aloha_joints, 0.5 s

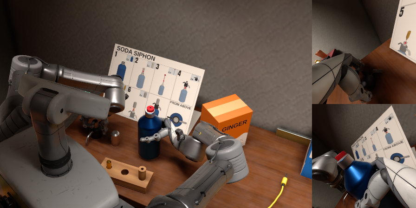R joints 83 9 -107 53 -139 -35 -49, 573 270 125, -58 77 -26, 80 60 1, 77, tips 10 -1 133, 25 94 136, 8 91 137, -10 95 132. L joints 45 71 -62 97 -123 102 -34, 487 479 35, 0 0 -100, 34 -94 0, 72, tips 12 -11 134, 26 -112 135, 6 -87 135, -11 -44 71. Torso joints 812. Base. Camera -215 -567 1212, 54 54 -64, 72 -69 3
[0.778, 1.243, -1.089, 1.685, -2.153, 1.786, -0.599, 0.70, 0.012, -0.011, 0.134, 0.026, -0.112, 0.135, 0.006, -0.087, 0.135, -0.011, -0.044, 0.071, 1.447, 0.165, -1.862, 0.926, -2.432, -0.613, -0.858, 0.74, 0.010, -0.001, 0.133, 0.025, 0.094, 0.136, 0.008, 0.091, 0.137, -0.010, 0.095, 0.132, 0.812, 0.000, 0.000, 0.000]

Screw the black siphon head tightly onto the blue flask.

[0.777, 1.245, -1.089, 1.688, -2.153, 1.786, -0.596, 0.59, 0.013, -0.018, 0.134, 0.026, -0.112, 0.135, 0.006, -0.077, 0.135, -0.011, -0.044, 0.071, 1.451, 0.168, -1.863, 0.932, -2.430, -0.609, -0.859, 0.60, 0.001, 0.030, 0.131, 0.024, 0.075, 0.136, 0.007, 0.066, 0.131, -0.010, 0.089, 0.132, 0.812, 0.000, 0.000, 0.000]
